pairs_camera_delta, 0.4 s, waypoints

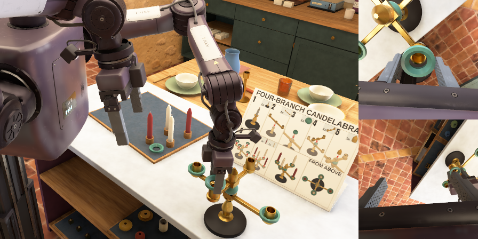R -95 4 694, 13 86 50, 13 -51 85, 110. L 99 168 970, -6 85 52, 7 53 -85, 56. Base. Camera 866, 6 -85 -52

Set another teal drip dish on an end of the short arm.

R: position x=+0 y=+0 z=+0 rotation rx=-0.1 ry=+0.0 rz=+0.0 | L: position x=-1 y=+8 z=+5 grip=-10 | base forward=+0 left=+0 turn_left=+0.0
